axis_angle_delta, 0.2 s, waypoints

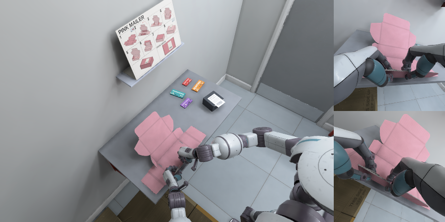R 580 -5 901, -2 1 -100, 100 -1 -2, 0, tips 23 46 153, 32 64 154, 6 64 153. L 575 80 903, 6 -74 -66, -100 -8 0, 7, tips 22 -49 150, 30 -74 153, 6 -78 153. Base. Camera 265 448 2212, 41 -42 -81, -76 -64 -5

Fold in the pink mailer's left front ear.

right position: -2.3 -0.1 0.0; rotation: 0.00 0.00 1.00 0.5; thumb: -0.1 3.0 -1.3; index: -0.2 -1.5 -0.7; middle: 0.0 -0.6 -0.3
left position: -2.4 0.0 0.0; rotation: 0.00 0.00 1.00 0.5; gripper: 0.0; thumb: 0.1 -0.8 -0.3; index: 0.0 0.6 -0.2; middle: 0.0 0.4 -0.1
base: 0.0 0.0 0.0
